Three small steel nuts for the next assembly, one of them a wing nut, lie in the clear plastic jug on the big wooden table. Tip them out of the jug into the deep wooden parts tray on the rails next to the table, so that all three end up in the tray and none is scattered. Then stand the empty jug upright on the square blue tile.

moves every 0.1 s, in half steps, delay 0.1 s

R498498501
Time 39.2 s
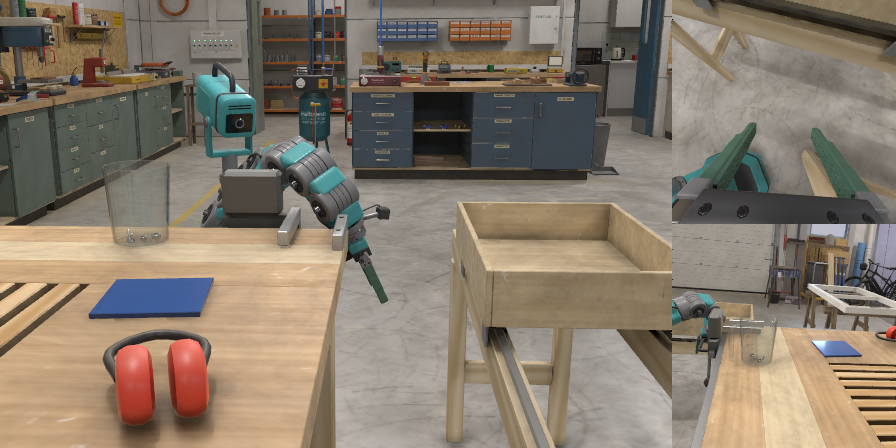C513 R517631632539590518520511403080e455570668

R498494501
R498482501e500484500
R498466501e500466500
R498454501e500456500
R498446499e498454499
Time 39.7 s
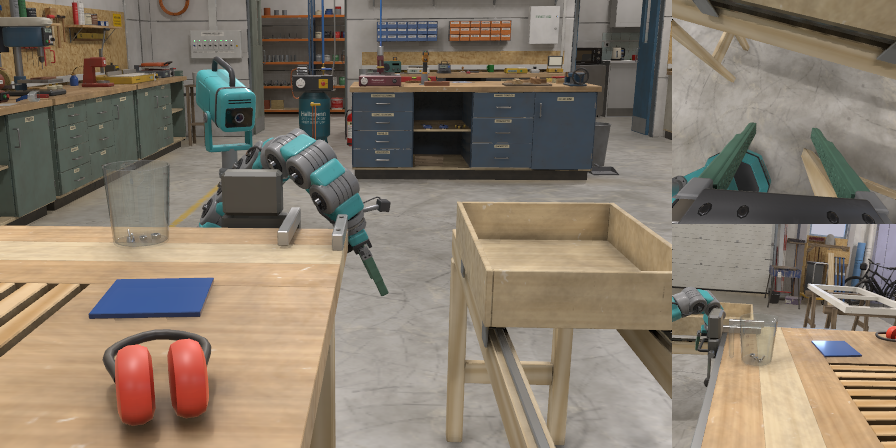C513 R517624632539590518520511403080e455563668

R498448499e498456499
R498458501e500460500
R498462501e501462502
R498460501e501460502
R498460501e501460502
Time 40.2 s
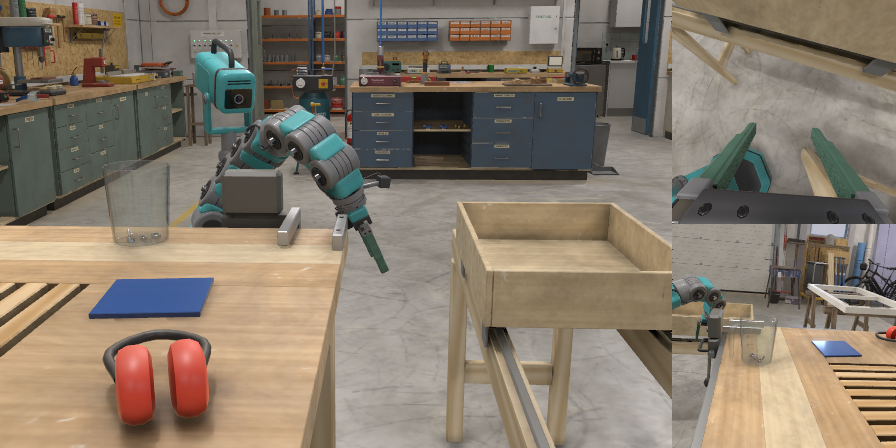C513 R517613632539590518520511403080e455554668

R498466501e503464503
R498480501e503476503
Re502490501
hold
hold
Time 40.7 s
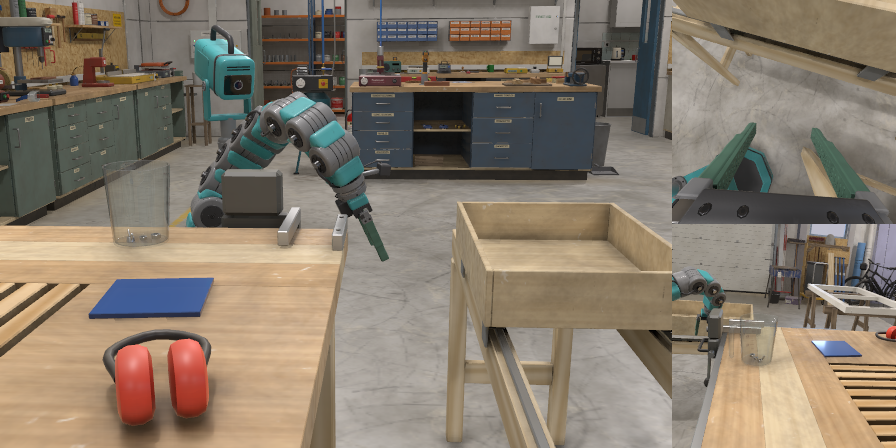C513 R517608632539590519520511403080e456546668

R494480502499504496478
R491460505498510492500
R486438504497516488500
R482422501494520487500
R475412492494524485500
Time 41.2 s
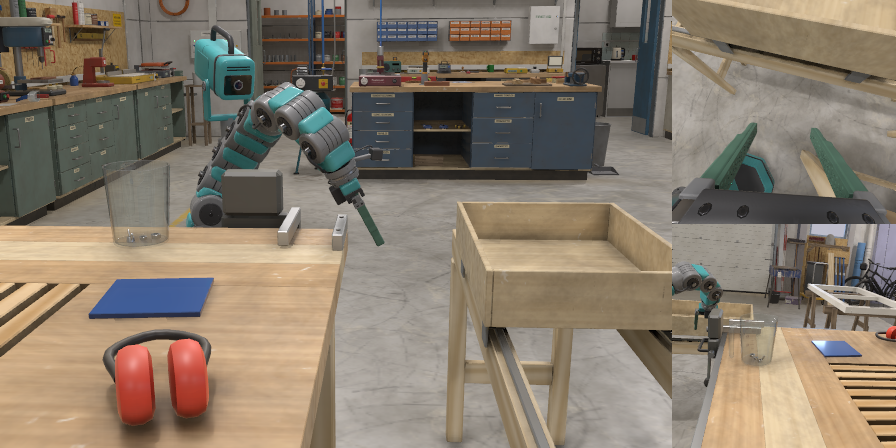C513 R515598633546588513512508401073e451543672

R469406484494528485500
R460406474492530486500
R455410463492530486500
R448420454492530488500
R444428445491530488500
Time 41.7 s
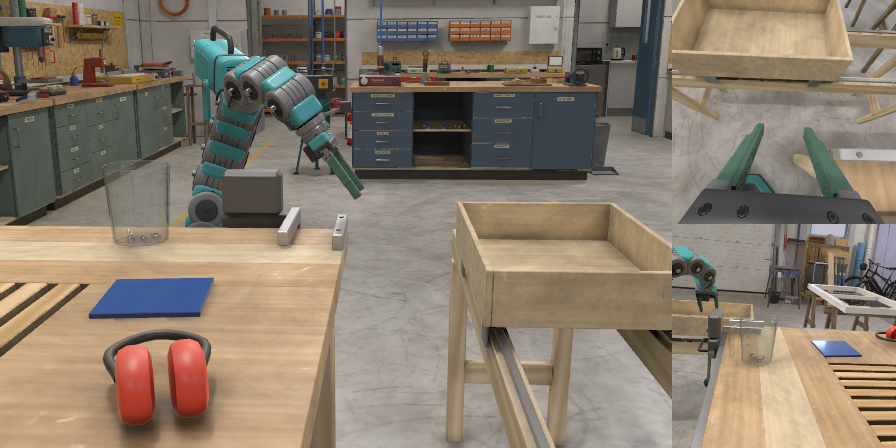C513 R505573626559581493485502401058e438536680

R439434442491528490500
R432440440494528491500
R427448437494528491500
R423454438492526492500
R418458442492526494500
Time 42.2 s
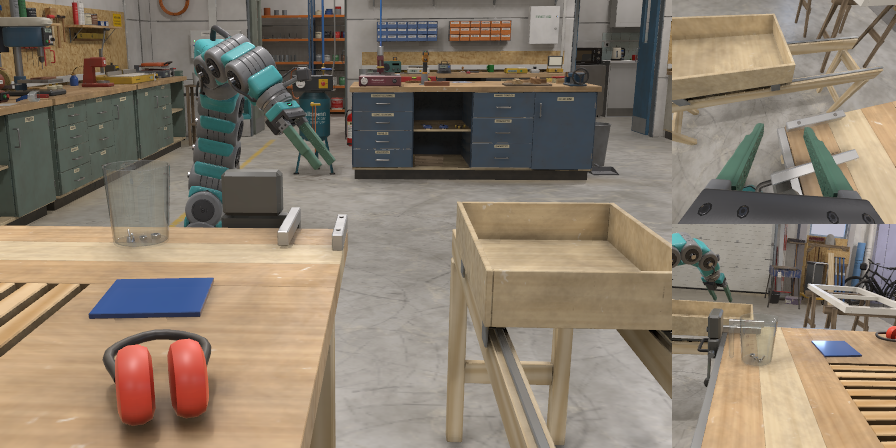C513 R485555608561573469458497409058e425531680

R413464445495526495500e474494495
R408470450495524495500
R405474457496524495500
R402476469497524497500
R398480476497522497500
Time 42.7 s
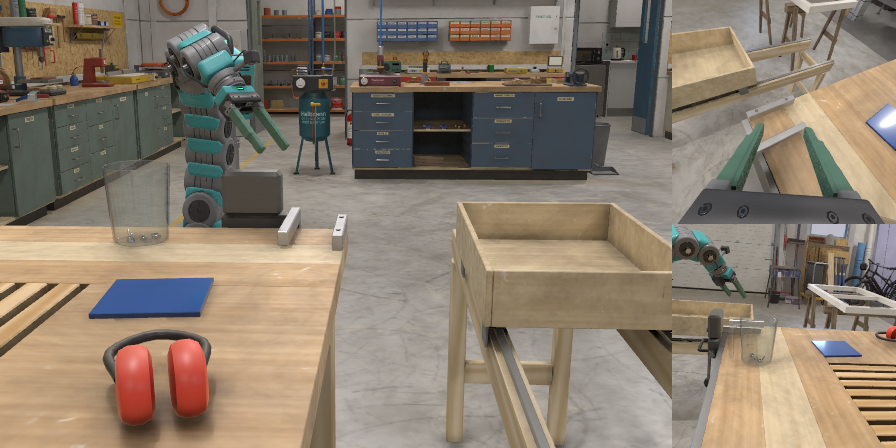C513 R462547597556569454439496420058e418530679

R397482487497520497500
R396486497498518499500
R396488506498518499500
R397490511498518499500
R397494518498516499500
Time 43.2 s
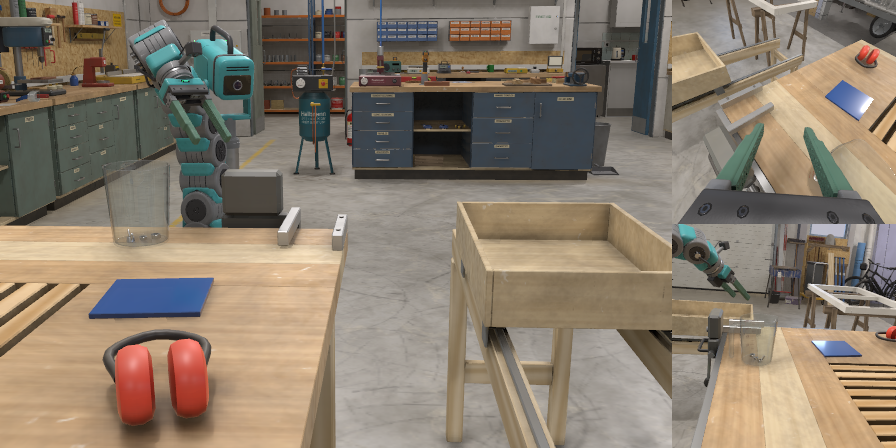C513 R434542596549566443426497433058e406529684

R398496521499514498500
R399498525499514498500
R402500529499514498500
R404502534501512498500
R406504534501512498500
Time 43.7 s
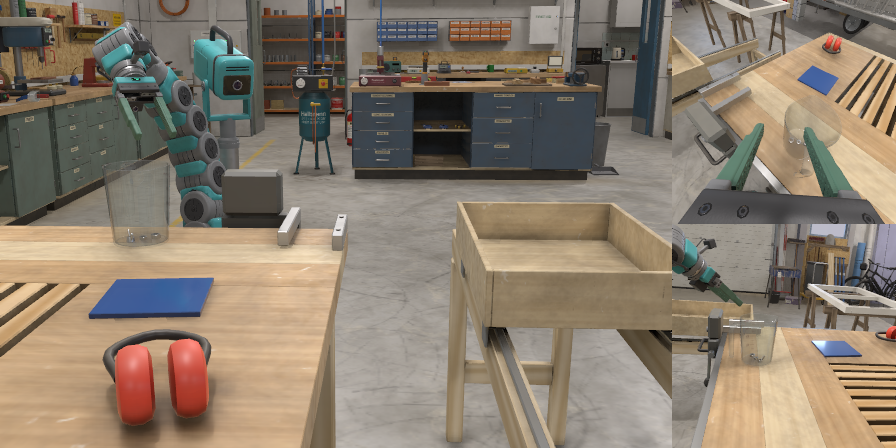C513 R406541603543563435418498443058e395531693

R415506529500510500500
R430508523500508500500
R453512511502506499500
R475514501
R491510496502502501500
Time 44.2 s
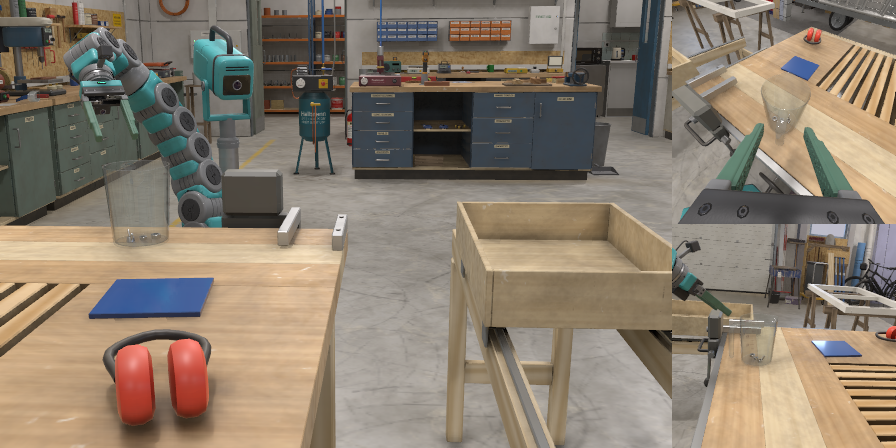C513 R387543609539562432414500450058e385534699

hold
hold
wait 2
R501500496
R503500495
hold
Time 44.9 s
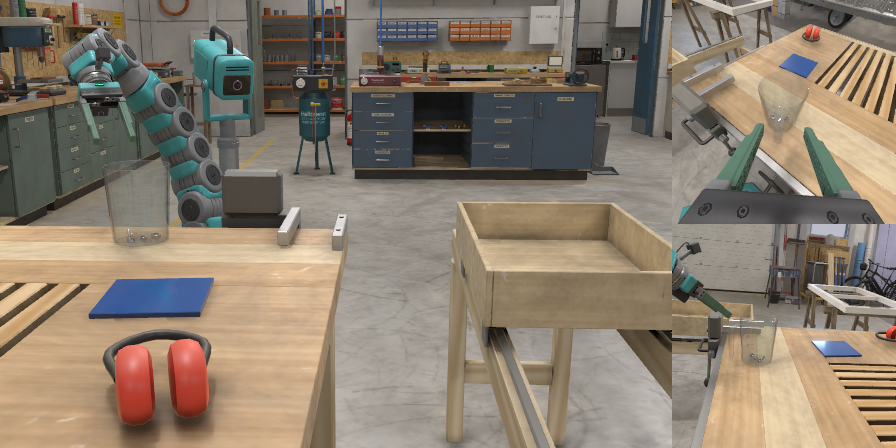C513 R386544609539563432413500450058e385534698

hold
hold
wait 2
Re493502504
hold
Re487506506
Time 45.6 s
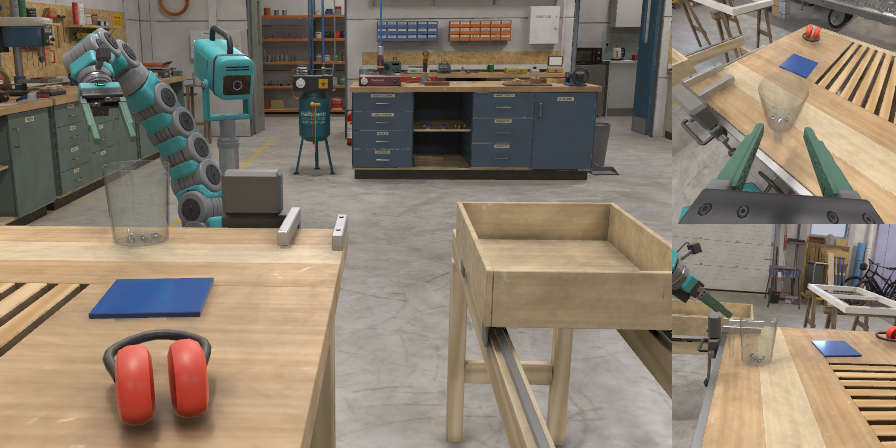C513 R387544609539563433413500450058e384534699

hold
Re485506504
R504504493500502500500
R512514484
R522528475500504500500
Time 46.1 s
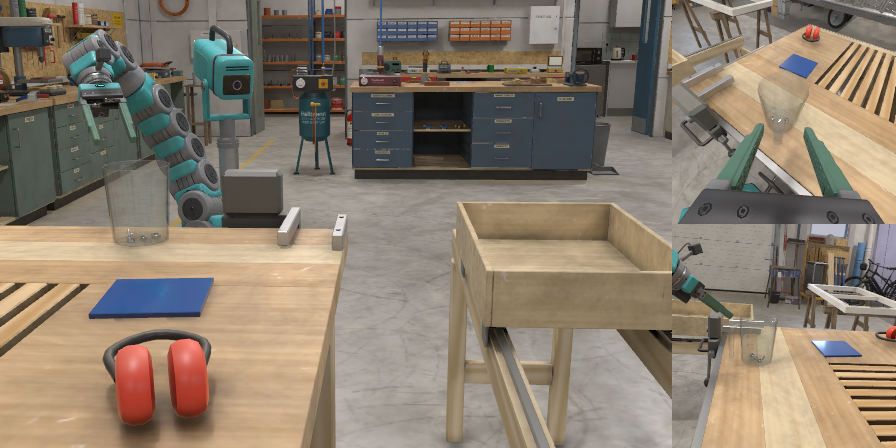C513 R387545608539563432413500451058e381535699

R532544464500506500500e517510510
R533550462e508514506
R525542468500502500500e498514501
R515530477e498510501
R508520485e502506499
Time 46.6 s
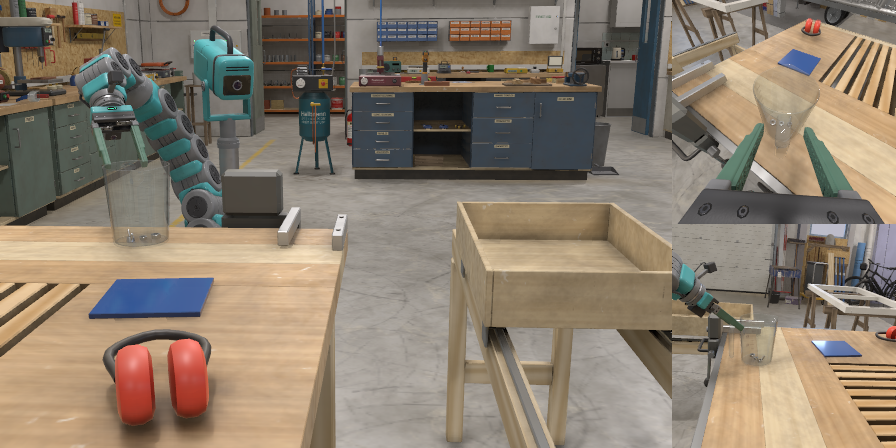C513 R394556600537563431412500453058e384538700

R506512490e502504501
R503504495e501502502
Re501500502
hold
hold
R499500498500502500460
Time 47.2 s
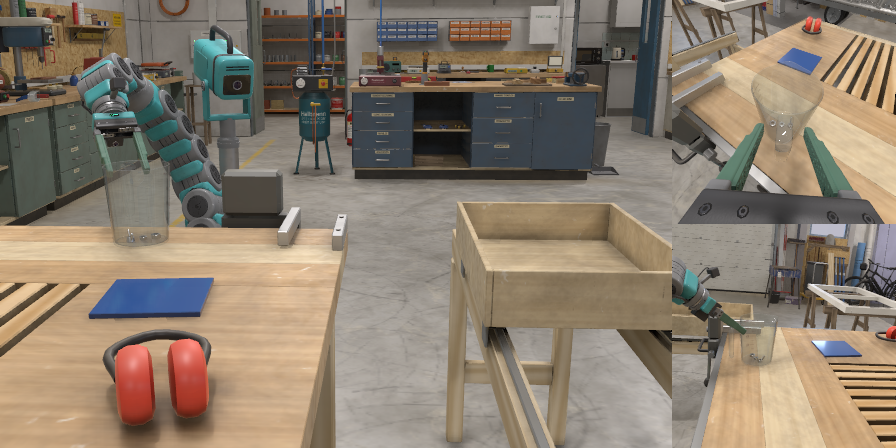C513 R395558598536563431411500453058e384538700

R499500498500502500460
R501500498501500502460
hold
hold
R499500498500500500460
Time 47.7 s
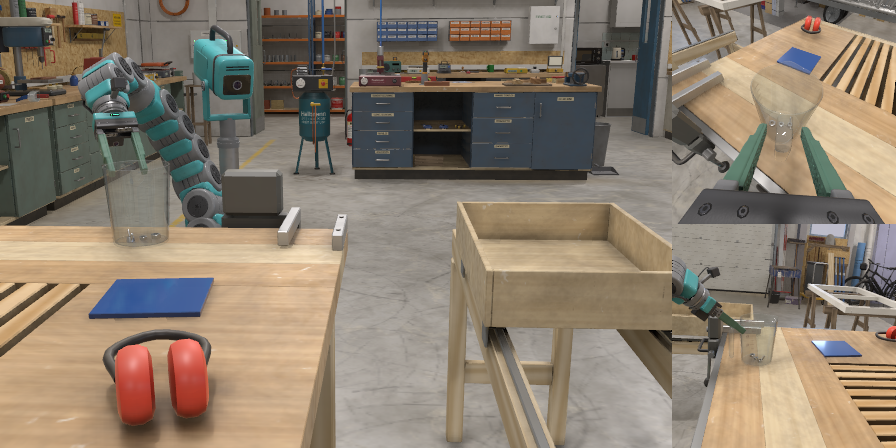C513 R395558598536563431411500454045e384538700

R499500498500500500460
hold
hold
hold
R501494498
